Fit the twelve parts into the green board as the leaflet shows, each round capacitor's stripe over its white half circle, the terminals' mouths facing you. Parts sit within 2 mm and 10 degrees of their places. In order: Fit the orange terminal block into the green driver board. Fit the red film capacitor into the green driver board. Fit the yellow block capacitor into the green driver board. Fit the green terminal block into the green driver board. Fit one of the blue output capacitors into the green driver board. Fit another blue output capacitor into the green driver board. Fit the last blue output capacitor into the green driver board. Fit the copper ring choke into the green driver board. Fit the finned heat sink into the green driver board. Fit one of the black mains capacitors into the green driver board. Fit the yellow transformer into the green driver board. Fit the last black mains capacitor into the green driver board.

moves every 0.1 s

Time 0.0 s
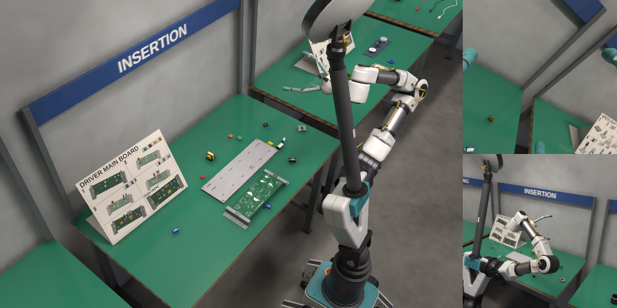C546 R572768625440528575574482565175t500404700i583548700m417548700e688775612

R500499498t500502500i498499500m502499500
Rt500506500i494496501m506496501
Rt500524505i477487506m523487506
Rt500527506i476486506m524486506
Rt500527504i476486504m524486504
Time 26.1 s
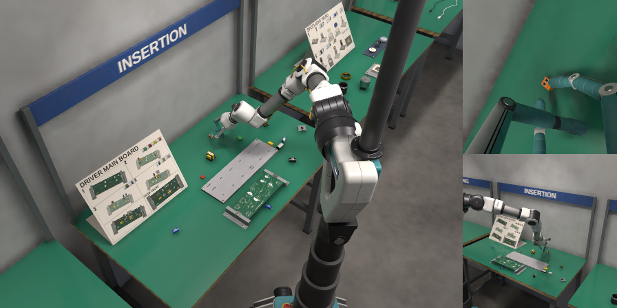C546 R477865647450576541559565452049t500553654i517510700m482510700e578747599

R494518506
R492521507
R492520505
R494515504500500500500
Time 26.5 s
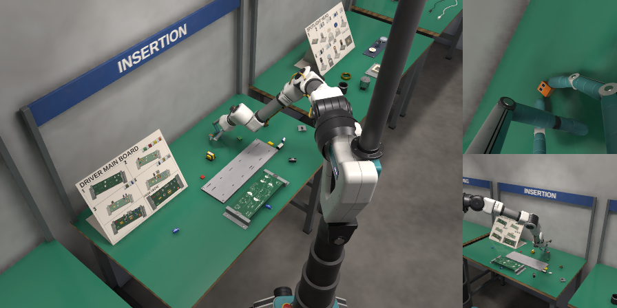C546 R474872650450577541560564452049t500553654i517510700m482510700e576756596

R496508502
hold
R501500499500500500500
R502499499
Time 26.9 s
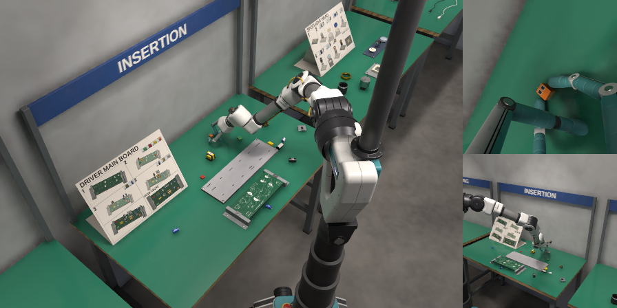C546 R473874650450577540560564452049t500553654i517510700m482510700e574759594

hold
hold
Ri495497501m505497501
Ri496498501m504498501
Ri495497501m505497501
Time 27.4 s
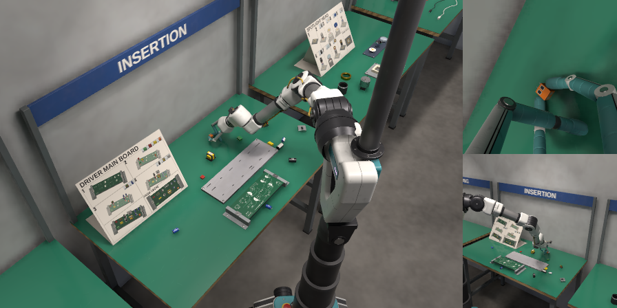C546 R473874650450577540560564452044t500553654i514508701m486508701e574759594

Ri493497499m507497499
Ri493496499m507496499
Ri491496498m509496498
Ri490497497
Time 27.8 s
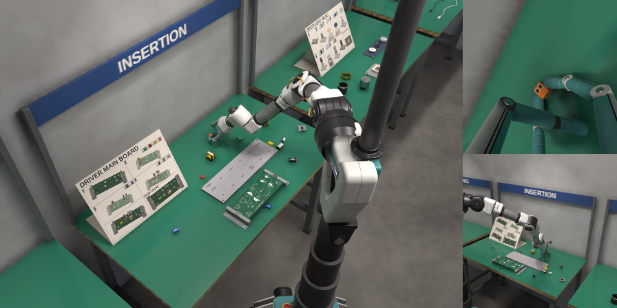C546 R473874650450577540560564452040t500553654i512505701m488505701e574759594

Ri488499496
Ri487500496
Ri486501496
hold
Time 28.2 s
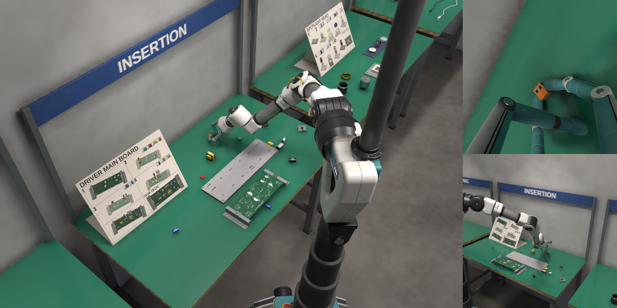C546 R473874650450577540560564452040t500553654i510506701m486504702e574759594

hold
hold
hold
Re494500500
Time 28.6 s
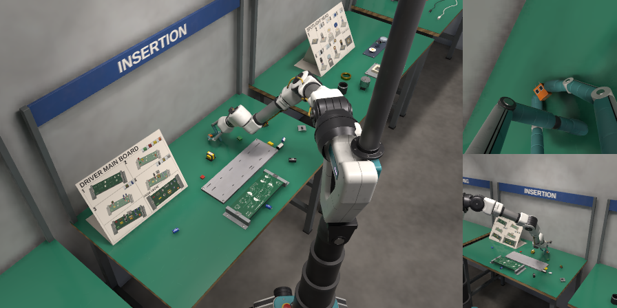C546 R473874650450577540560564452041t500553654i509508701m485503702e574759594

R502494499
R501485499
R503475497499501501500
R508465493497505503500
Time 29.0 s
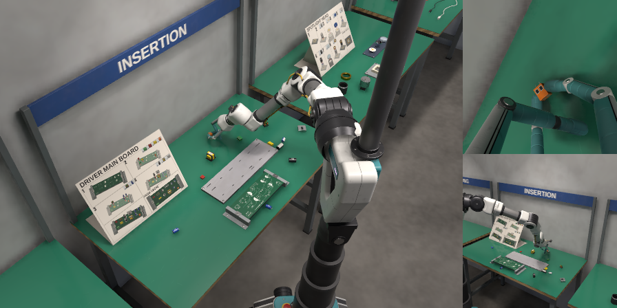C546 R473870650450577540559564451041t500553654i509508701m485503702e574755596

R513462488495509505500
R518466483492512507500
R519473480491514508500
R519480479491515509500
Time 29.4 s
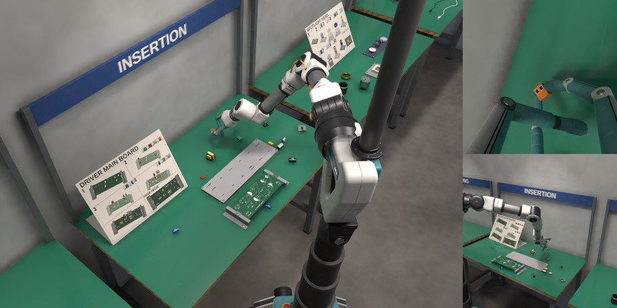C546 R478860646450576541547564439041t500553654i509508701m485503702e577741600

R518484479491514509500
R517487481492513508500e487468504
R518488480491514508500e474462503
R520489477490516510500e468460501
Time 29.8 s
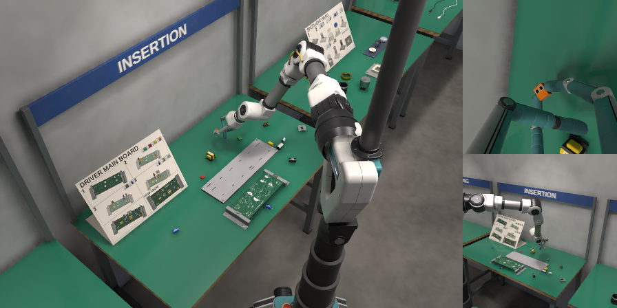C546 R483857640449575542531562428041t500553654i509508701m485503702e573729602

R524489473488519511500
R530489469485523514500
R539490460481530518500
R547492452477536523500
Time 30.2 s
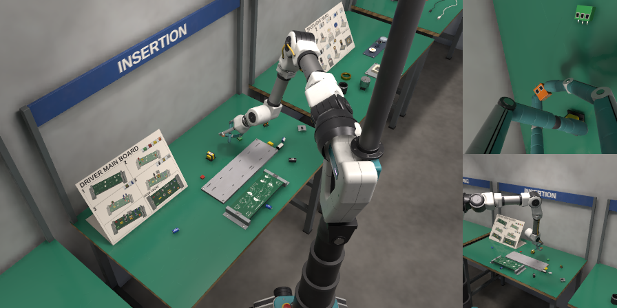C546 R492854630448574543501551414041t500553654i509508701m485503702e564717601

R553495446474540526500
R554497445473541527500
R553498445473541527500
R551498446473540527500
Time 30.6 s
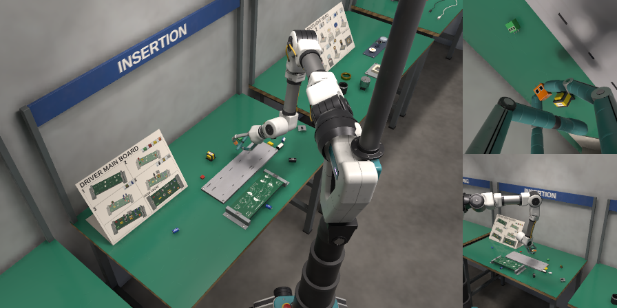C546 R509853613447571546451519415041t500553654i509508701m485503702e567716601

R551499447474538527500
R549499448474537527500
R549499449475536526500
R548499450475535526500
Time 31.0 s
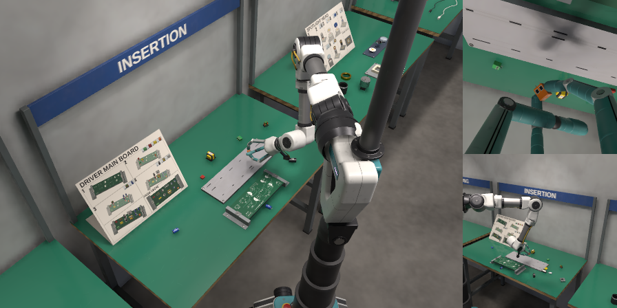C546 R524853597446569548422479442041t500553654i509508701m485503702e572722602

R548500450475535526500
R547500450475534527500
R547502450475534527500
R548504449474534527500
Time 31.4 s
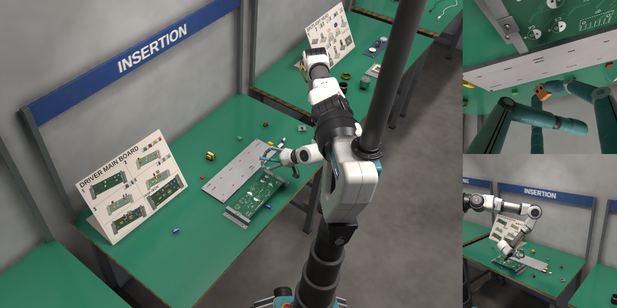C546 R539854581444566550419445483041t500553654i509508701m485503702e580735601

R548506449474535528500e547549486
R546508451475532527500
R537509461480526522500
R526513472486518516500
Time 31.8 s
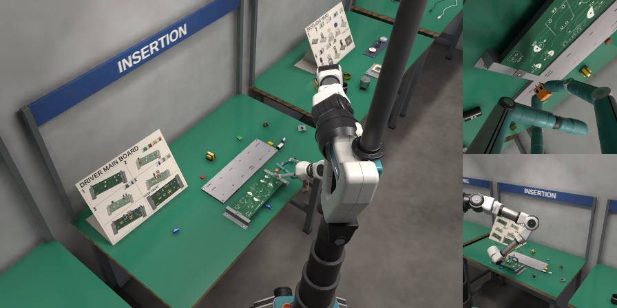C546 R551856568444564552436426521041t500553654i509508701m485503702e595750596

R515522483491511509500
R507528491
R503526496498502502500
R501519498
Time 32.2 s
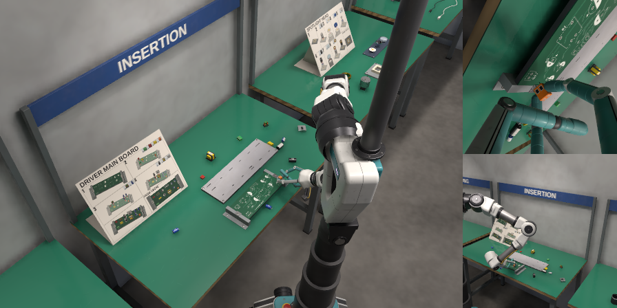C546 R555864564443563553445423533041t500553654i509508701m485503702e602758592

hold
hold
hold
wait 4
R498500499
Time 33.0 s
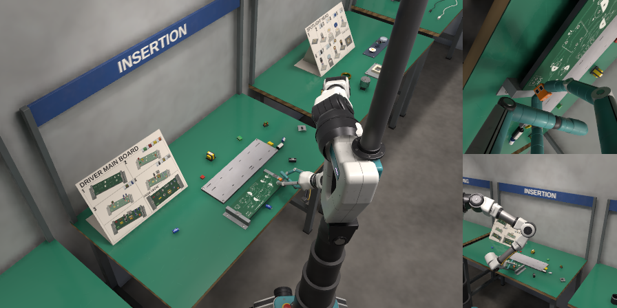C546 R555866564443563553445423533041t500553654i509508701m485503702e603760591

R498501499
hold
hold
hold
hold
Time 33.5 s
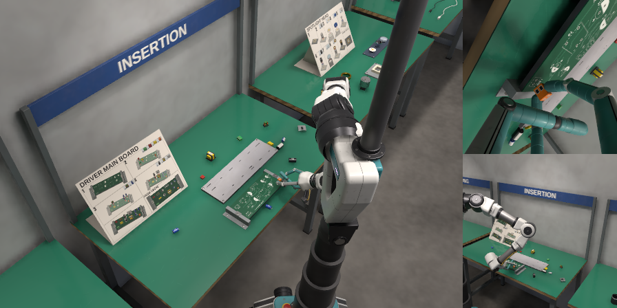C546 R555867564443563553445423533041t500553654i509508701m485503702e603760591

R499499499502499498500
R499500499505497497500
R499500499507495495500
R500501499507494495500
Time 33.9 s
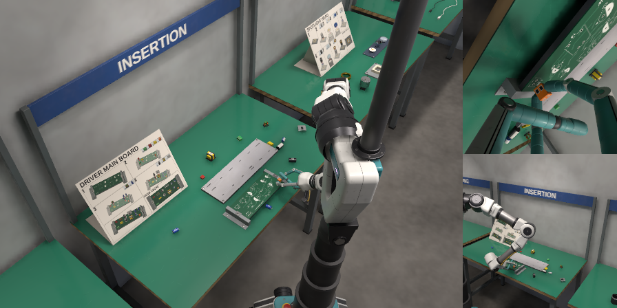C546 R554867564444563554441424527041t500553654i509508701m485503702e603761590

R500501499507494494500
R500501499507494495500
R499501499506496496500
hold
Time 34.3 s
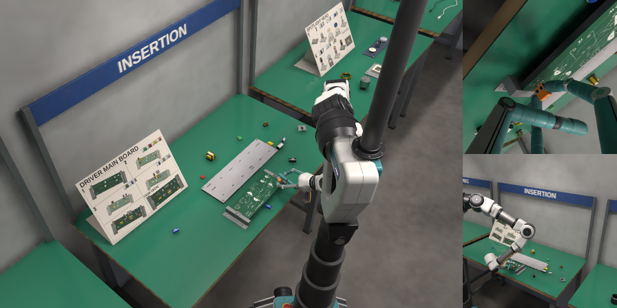C546 R555867564444562555436425519041t500553654i509508701m485503702e603762589

R499501499
R500501499
R500502499
R500502499
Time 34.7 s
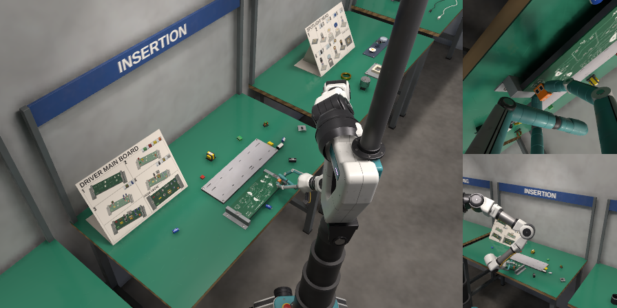C546 R555868564444562555436426518041t500553654i509508701m485503702e603763589

hold
hold
hold
R499501499
R499502499
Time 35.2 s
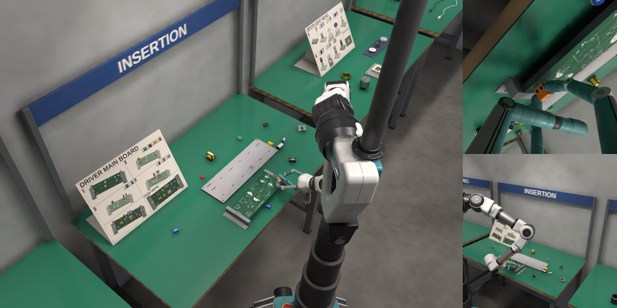C546 R555869564444562555436426518041t500553654i509508701m485503702e603763589

R499503499
R500503499
hold
hold
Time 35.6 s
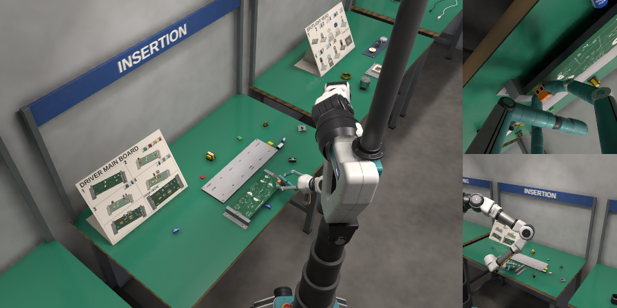C546 R555870564444562555436425518041t500553654i509509701m485504702e604764588

hold
Ri505503500m495503500
Ri504502499m494503500
Ri504502499
Ri506502500m497503500
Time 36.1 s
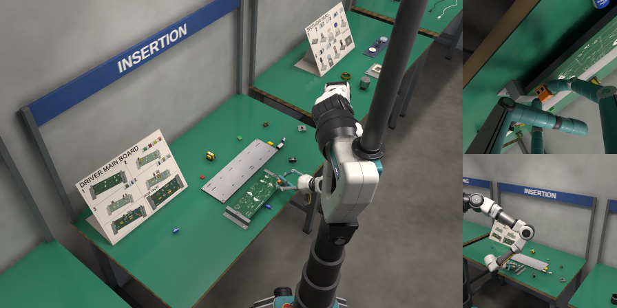C546 R555870564444562555436426518048t500553654i513511700m480507702e604764588

Ri506501500m500503499
Ri505500500m501503498
hold
hold
Rm500501500
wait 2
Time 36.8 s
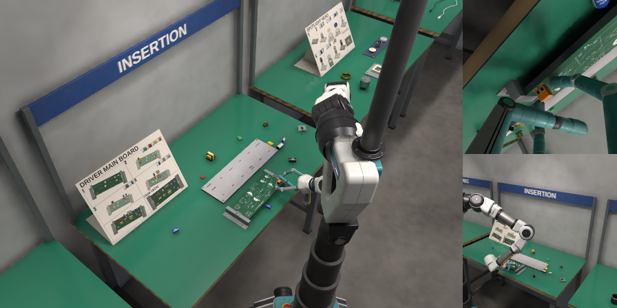C546 R555870564444562555436426518052t500553654i519511700m481511700e604764588

R502491497
R502482495501499499500
R496469495504494494500
R485462497509487488500
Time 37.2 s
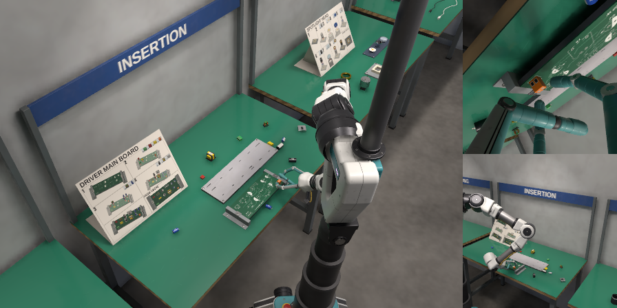C546 R554864563444562554433427514052t500553654i519511700m481511700e603762590

R469462501515479481500
R456469505521472475500
R447477508524467471500
R444484509525464470500
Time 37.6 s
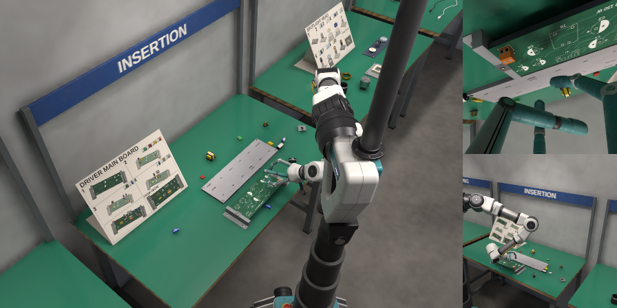C546 R541855565446566552417449478052t500553654i519511700m481511700e594753596

R443489509525462469500
R443493509525461470500
R443496509525461470500
R444497510524460471500
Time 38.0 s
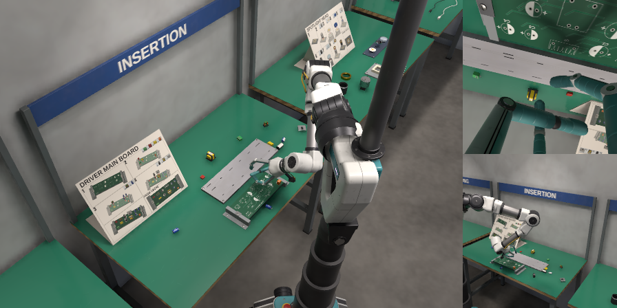C546 R524854568448571548425488435052t500553654i519511700m481511700e584746599

R444497509524460471500
R444497509523459472500
R444498509523459473500
R445498509522459474500
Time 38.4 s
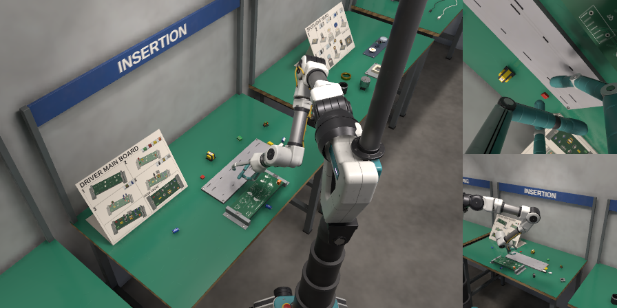C546 R506854571450575544462526411052t500553654i519511700m481511700e578743600

R446498509521459475500
R447498509521459476500
R448500509520459477500
R449503508519460478500
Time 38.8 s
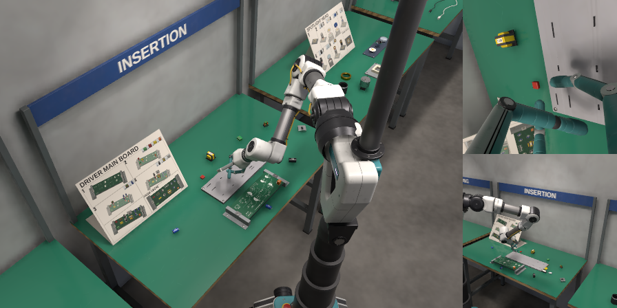C546 R489854575453579539512550414052t500553654i519511700m481511700e573743600

R449506508519460479500
R450510508518460480500
R455516507516464482500
R462520506514469486500
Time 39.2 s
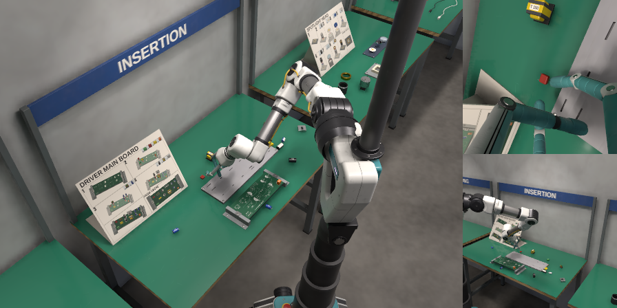C546 R474858577455582535555556438052t500553654i519511700m481511700e569749597

R474522505509479491500
R485520504
R494513502
R498507500
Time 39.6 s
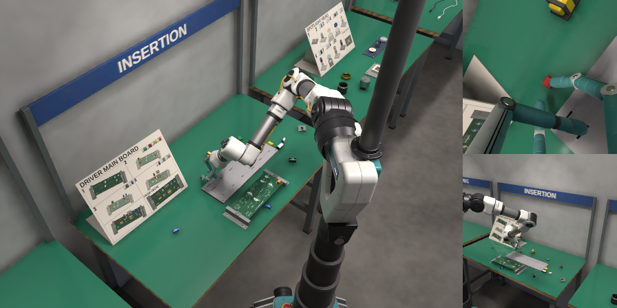C546 R469865579455583534566556450052t500553654i519511700m481511700e566755595

hold
hold
R501499499
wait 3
R502498499
R503498500
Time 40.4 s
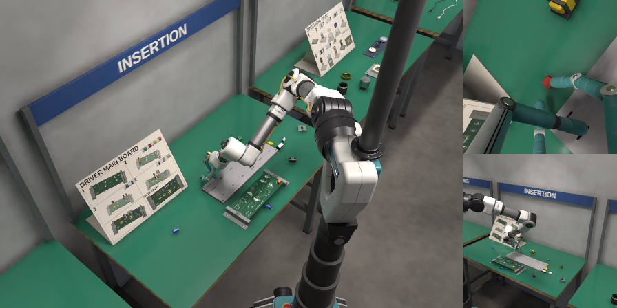C546 R468865579455583533566556450052t500553654i519511700m481511700e566756595

hold
hold
R501498499
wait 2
R499504501
R496511502
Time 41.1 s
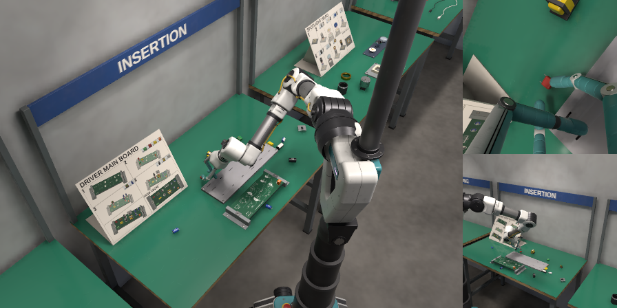C546 R469865579455583534566556450052t500553654i519511700m481511700e566756595

R494518504501499500500
R492521505
R493519506
R494516504500499500500
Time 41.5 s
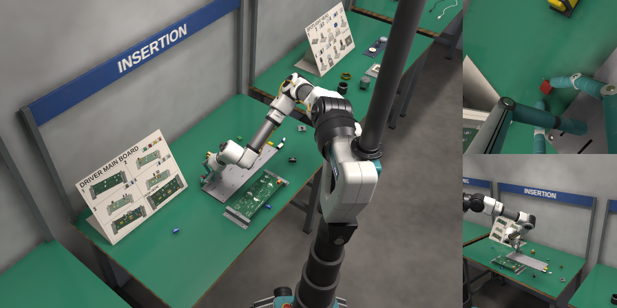C546 R466872581455583534567556451052t500553654i519511700m481511700e565761593

R497509503
hold
hold
R501499499
hold
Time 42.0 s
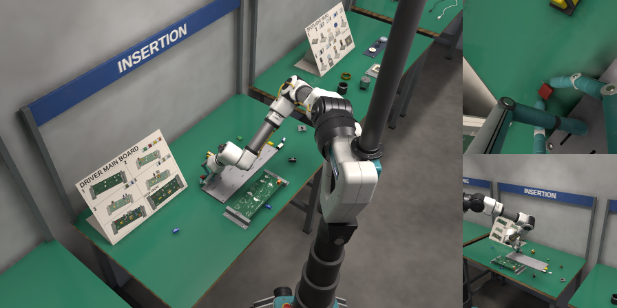C546 R465874581455583533567556451052t500553654i519511700m481511700e564762592

hold
Ri496497501m505498501
hold
Ri496497501m505497501
Ri494496500m506496500
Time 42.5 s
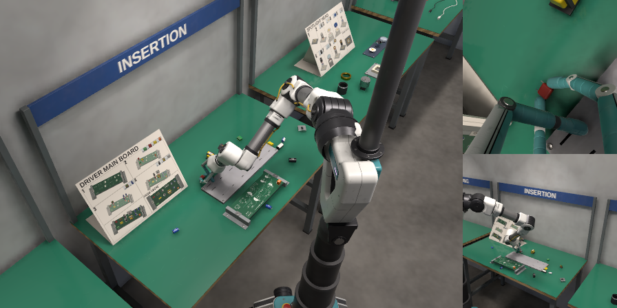C546 R465874581455583533567556451046t500553654i515508701m485508701e564762592

Ri493496500m507496499
Ri492497499m509496498
Ri492498498m509497497
Ri492499498m509498498
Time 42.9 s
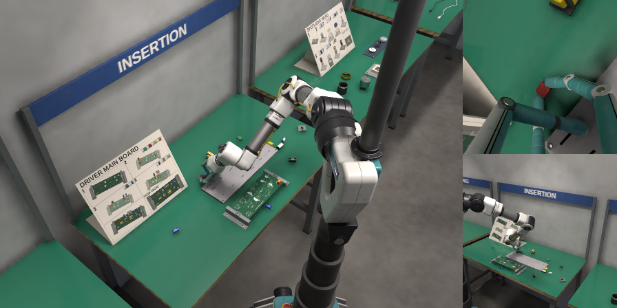C546 R465874581455583533567556451043t500553654i514506702m487505701e564762592

Rm508499498
Rm508500498
hold
hold
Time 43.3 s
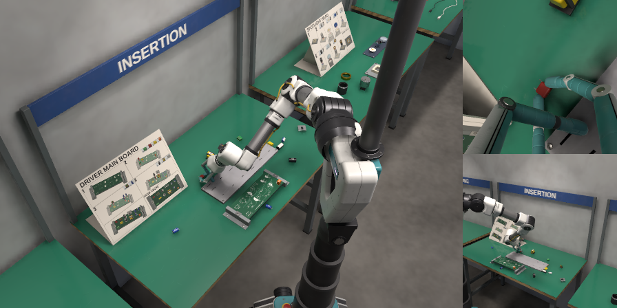C546 R465874581455583533567556451043t500553654i514506702m487506701e564762592

R501489499
R502479498500501501500
R505463494496508504500
R511454487492518509500
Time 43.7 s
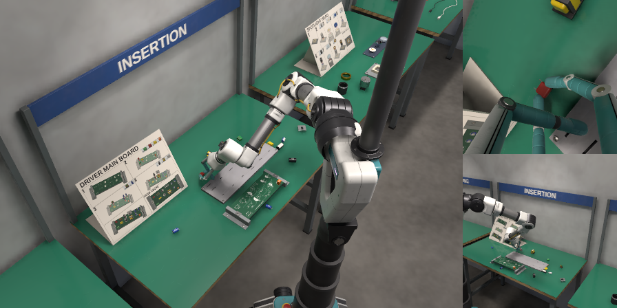C546 R466868581454583533564556447043t500553654i514506702m487506702e565759593

R518453479486529515500
R524460473482537520500e512484508
R527471469478542524500
R529480468477544525500
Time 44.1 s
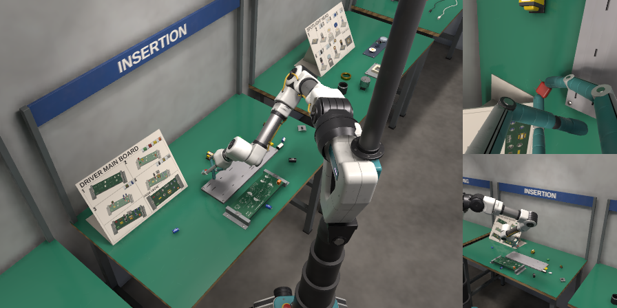C546 R473856573451579536525553419043t500553654i514506702m487506702e569753596

R529488467475545527500
R529494466474544527500
R529497467474544528500
R529498467473543528500
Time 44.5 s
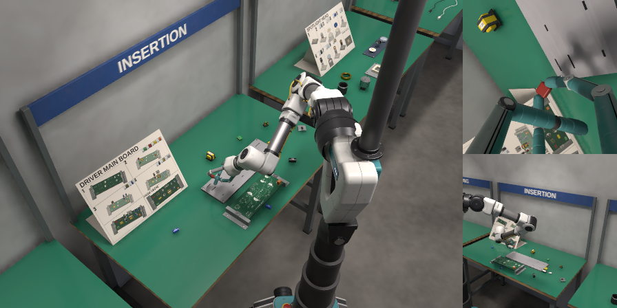C546 R481854563446575540470527409043t500553654i514506702m487506702e574760594

R529499467473542529500
R529499468472541530500
R529500467472541530500
R530500467471540530500e540537472
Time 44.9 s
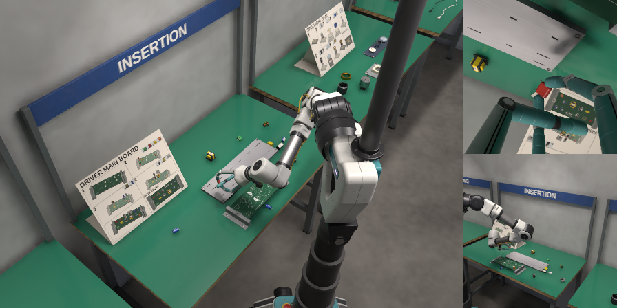C546 R490853553442569543430485430043t500553654i514506702m487506702e584772587

R530500467470539531500
R529500468470538532500
R529502468469537532500
R529504468469536532500
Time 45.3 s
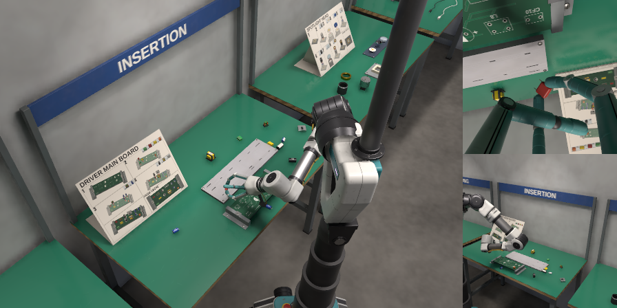C546 R498854543438563546422443474043t500553654i514506702m487506702e598784576

R529507468468535533500e548525456
R528511468469533532500e544521456
R523520473473528528500e534517461
R517529479480521521500
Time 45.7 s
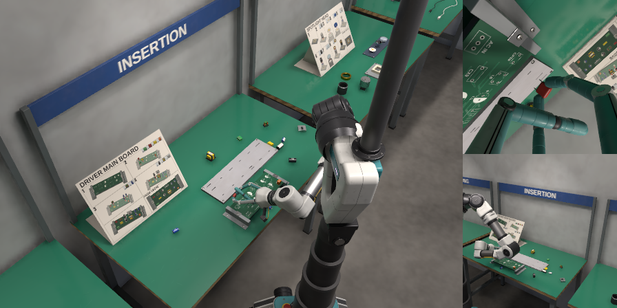C546 R506857534434557549445419521043t500553654i514506702m487506702e613792561

R511532487487512513500
R505529493
R502519497
hold
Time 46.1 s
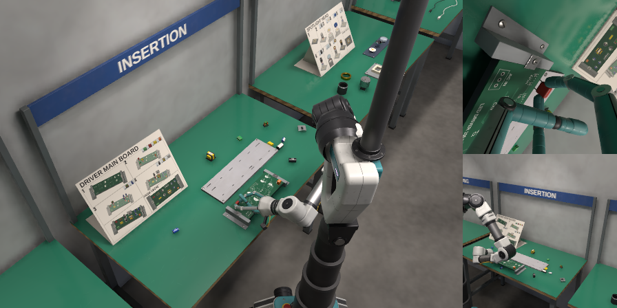C546 R508866532433555550454417531043t500553654i514506702m487506702e616795555

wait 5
R499500499
hold
hold
R499499499
hold
hold
